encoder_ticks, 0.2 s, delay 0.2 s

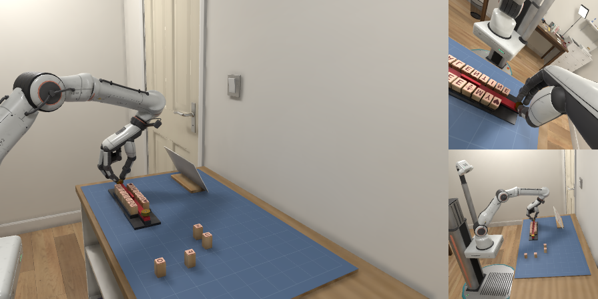R joints -31 39 66 -35 138 156, 495 315 67, 0 0 -100, -100 -5 0, 6, tips 18 57 173, 33 82 175, 8 85 176, -15 60 84, -31 57 77. Torso joints 359. Base. Camera 344 -891 489, 41 87 -26, 91 -42 3
1694,2497,2794,1648,3618,3827,6,18,57,173,33,82,175,8,85,176,-15,60,84,-31,57,77,359,0,0,2048

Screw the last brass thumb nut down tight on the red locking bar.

1695,2492,2783,1630,3646,3815,46,22,33,176,34,99,178,9,98,177,-14,59,91,-30,56,84,359,0,0,2048
